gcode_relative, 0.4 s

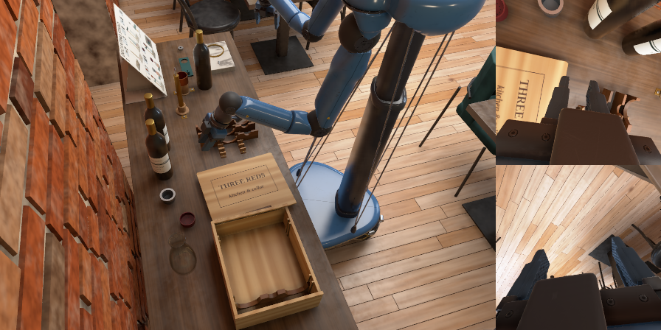R 399 -546 159, -7 -18 -98, 95 -31 -1, 91. L 541 295 184, 45 8 -89, 48 -86 16, 27. Base. Camera 258 1195 1264, 8 -61 -79, -99 -14 0

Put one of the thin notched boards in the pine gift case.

T2 G91 G1 X0.2 Y-0.2 Z0.4
M100 (base) 5.6 -71.6 -5.8
